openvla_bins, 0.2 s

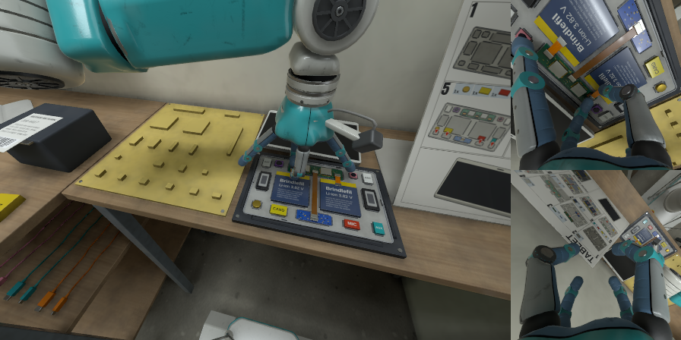R 259 -253 75, 27 64 72, -94 1 35, 60, tips 0 -37 123, 36 0 123, 0 36 123, -36 0 123. L 67 -5 332, 0 70 72, -9 72 -69, 15, tips 0 14 123, 91 0 113, 0 -14 123, -89 0 114. Base. Head 13 46. Camera 259, 0 -70 -72

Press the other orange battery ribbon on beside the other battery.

128 128 128 128 128 128 121 128 128 128 128 128 128 128 128 128 128 128 128 128 127 128 123 136 139 0 128 128 128 130 128 127 128 128 128 128 128 128 128 128 128 128 128
